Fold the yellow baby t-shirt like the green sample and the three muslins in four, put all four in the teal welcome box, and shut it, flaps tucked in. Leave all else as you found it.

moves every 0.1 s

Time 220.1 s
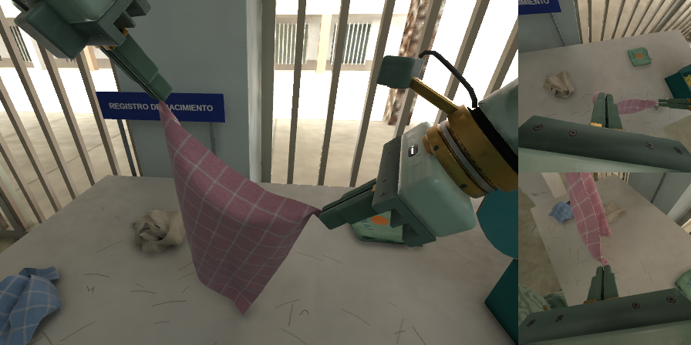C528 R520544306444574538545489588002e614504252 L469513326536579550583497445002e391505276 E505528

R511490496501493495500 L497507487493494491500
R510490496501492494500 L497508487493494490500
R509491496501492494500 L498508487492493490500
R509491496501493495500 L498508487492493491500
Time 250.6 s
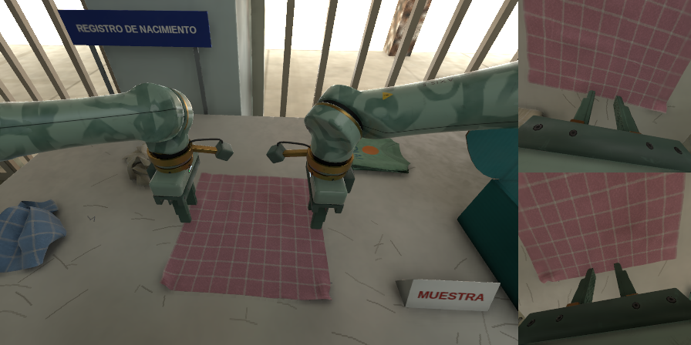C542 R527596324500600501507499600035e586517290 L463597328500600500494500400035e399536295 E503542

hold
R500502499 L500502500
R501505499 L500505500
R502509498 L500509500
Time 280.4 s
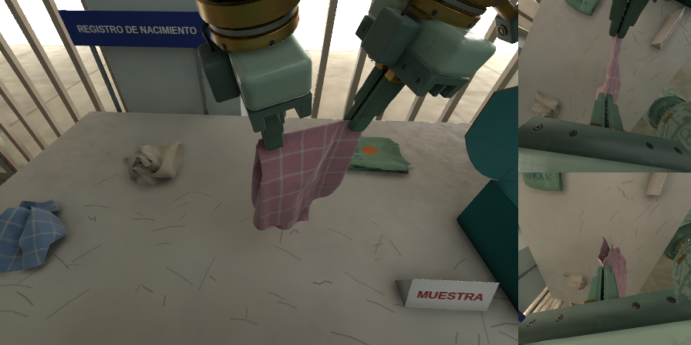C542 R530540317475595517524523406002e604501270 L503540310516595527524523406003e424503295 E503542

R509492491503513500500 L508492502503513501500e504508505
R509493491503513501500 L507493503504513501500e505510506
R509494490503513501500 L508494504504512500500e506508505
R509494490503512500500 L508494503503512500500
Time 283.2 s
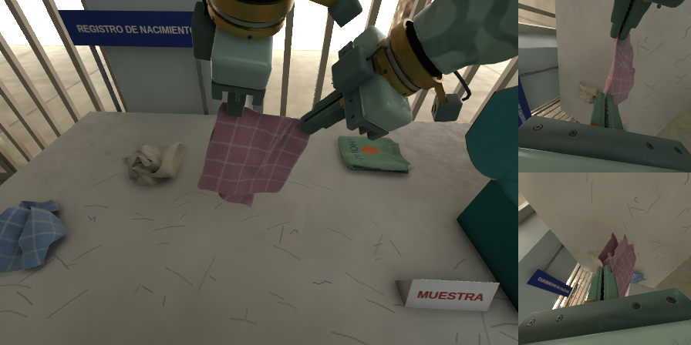C542 R515547328444573539495544410002e610516274 L490537325482588544495544410003e429497292 E503542

R481509513503495510500 L486502508503496509500
R481510513503495510500 L487502508502495509500
R482510512502495510500 L487502508502495510500
R482510512502495510500e495519509 L487503507502495510500
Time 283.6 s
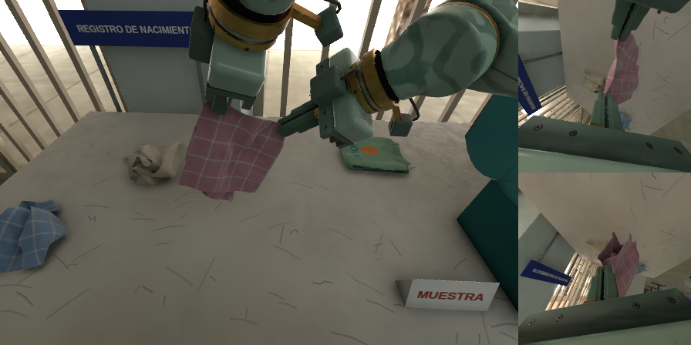C542 R508551333433564537495546412002e608525279 L485538328469584545495546411003e431495291 E503542

R481510512502495510500 L487503507502495510500
R482510512502495510500 L487503507502495509500
R482510512502495510500 L488503507502495509500
R481510512502495510500 L489504507502495510500
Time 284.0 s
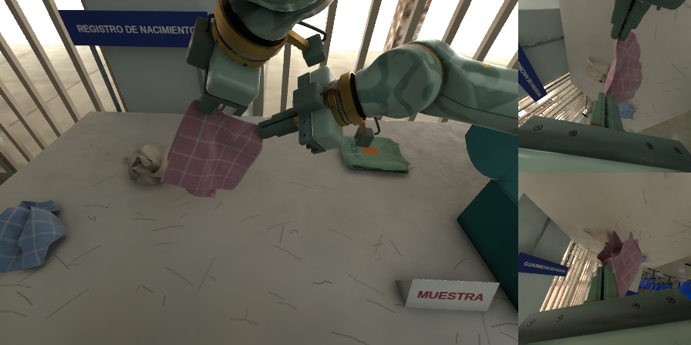C542 R499556339421551532495548412002e604534284 L479540332452576544495547412003e435493290 E503542

R481510512502495510500 L489504507502495510500
R482510512502495510500 L489504507502495509500e513496497
R482510510502495510500 L489504506502495509500
R486508508502496508500 L491503504502496507500
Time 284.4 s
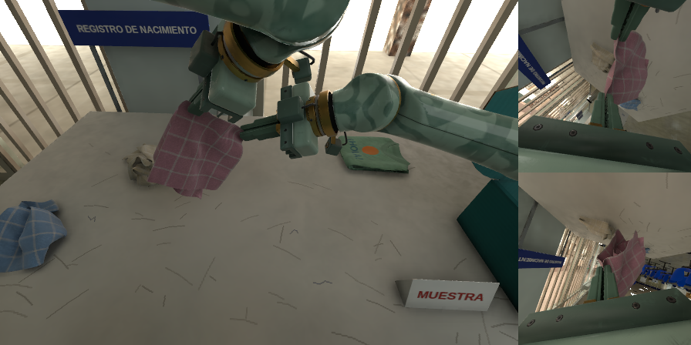C542 R491561344412538527495550413002e597547287 L474543335438567541495549413003e441492289 E503542

R490505505501498505500 L494502503501497505500
R495502502
R498500500500500501500
hold
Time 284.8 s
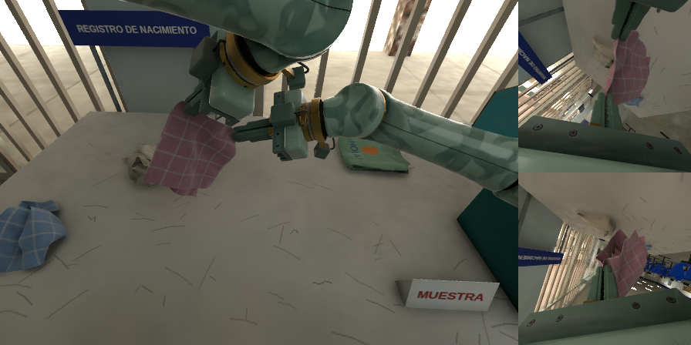C542 R489562346409534525495550414002e595551288 L472543336434564540495549413003e443492289 E503542

hold
hold
hold
hold
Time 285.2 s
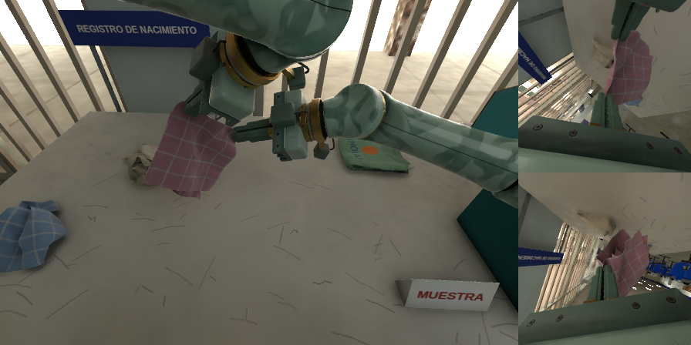C542 R489562346409534525495550414002e595551288 L472543336434564540495549413003e443492289 E503542

hold
hold
hold
hold
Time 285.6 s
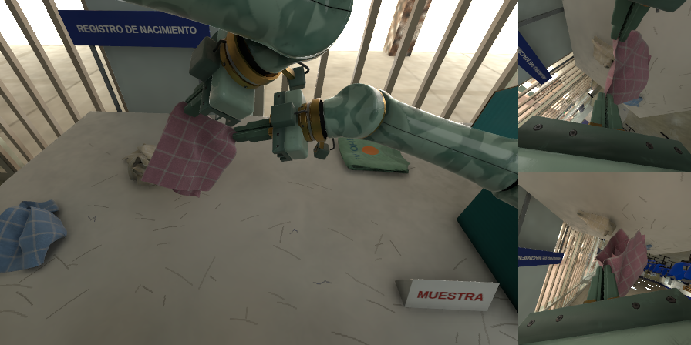C542 R489562346409534525495550414002e595551288 L472543336434564540495549413003e443492289 E503542

hold
hold
hold
R500499499500500500519
hold
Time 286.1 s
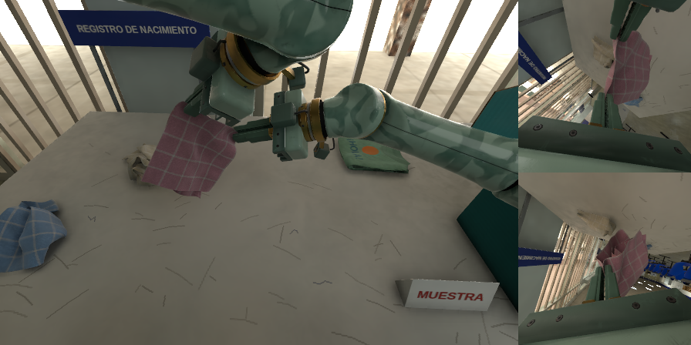C542 R489562346409534525495550414018e595551288 L472543336434564540495549413003e443492289 E503542

hold
hold
R501499499500500500508 L500499499500501500500
R507497498 L500498499499504497500
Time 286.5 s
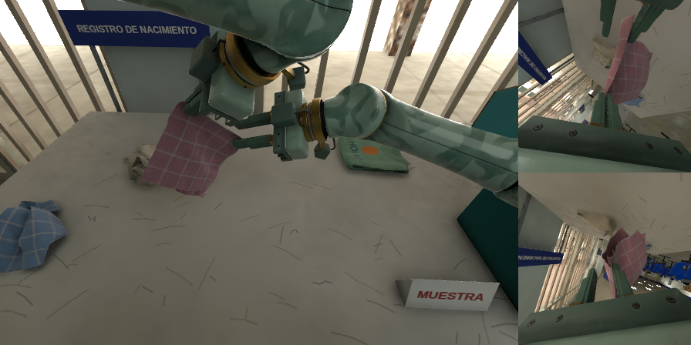C542 R489562346409534525495550414029e595551288 L472543336435564541494549413003e442492289 E503542

R514494496501500500505 L500496499497508494500
R521490494 L500494500497510493500
R525489493500500500500 L500494499497510492500
R523493492497501499500 L500495499498505491500
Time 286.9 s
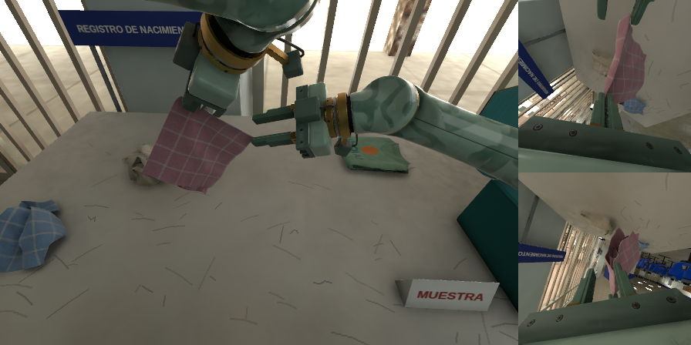C542 R499558344410534526494550414034e602550284 L472541336449573546488546412003e432494290 E503542

R518497491494503499500 L500495499499500491500
R514500491492504499500 L500496499500495490500
R512501490491505498503 L501496499501492489500
R510501490490505498500 L501496499502491489500
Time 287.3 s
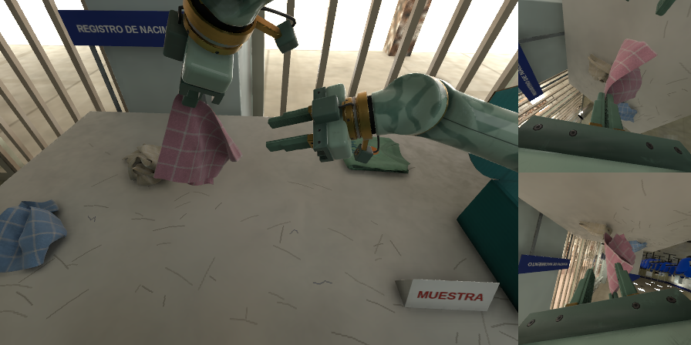C542 R505559340412539527489539409037e608546280 L473540336457580542502548412003e428494290 E503542

R510502489490505498500 L501497499502491490500
R510502489490505498500 L501497499501491490500
R509503488490505498500 L501497499501491489500e492502500
R508503488490505498500 L501497499502491489500
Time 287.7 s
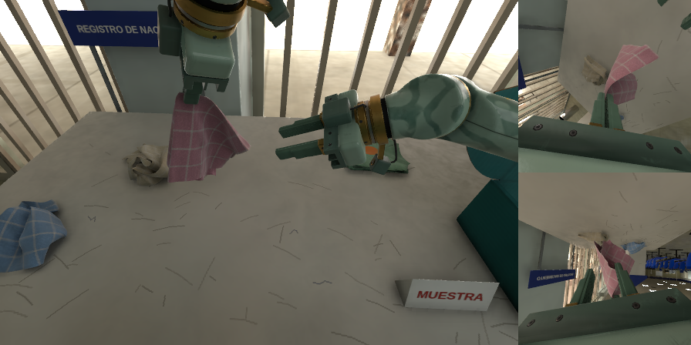C542 R509560335415546528482525405037e612543277 L473539336465585538522547415003e425494289 E503542

R507503488490505497503 L500497499502490489500
R507502488490506497500 L501497498502490489500
R506502488490506498500 L502497498502491489500
R506501490491505498500 L501497499501491490500
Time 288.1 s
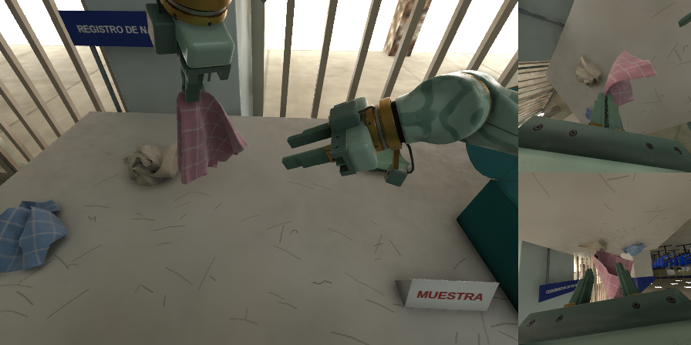C542 R512561330419552528474511404040e615539274 L473538336474589536542544421003e421494289 E503542

R505501490491505498500 L501497499501491490500
R504501490491505498500 L501497499501491490500
R504500491493505498500 L501497498501490490500
R504500492496504498500 L501497498500489491500
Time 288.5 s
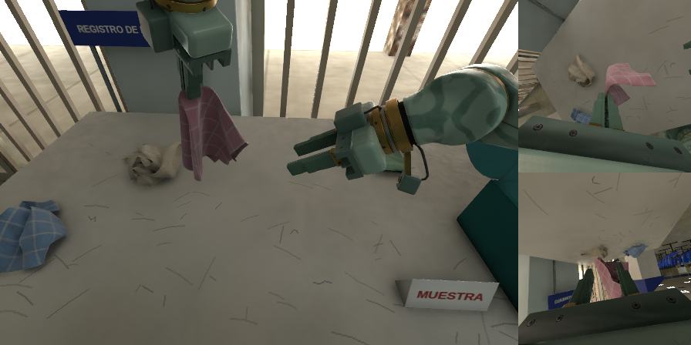C542 R514562326423558527467501406040e616536273 L474537335482592534559538429003e418494288 E503542

R504499492498504499500 L501498499499488493500
R504499492499503499500 L501497499499487493500
R504499493500503499500 L502497498499488493500
R503499493500504498500e504492495 L501497499499488493500
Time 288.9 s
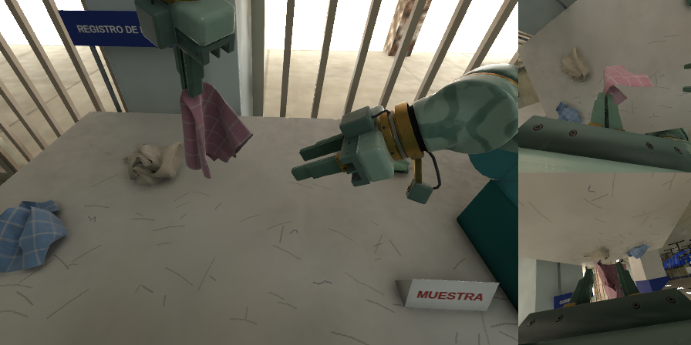C542 R516562323426559531462500408040e618534270 L475536335486595530575529441003e418492286 E503542

R503500492499504498500e503494496 L501497499499488493500
R502500492499503499500e501510499 L501497498499488493500
R502499493499503499500e501526501 L501497498499487493500
R502500493500503498500e496538504 L502497499499487493500
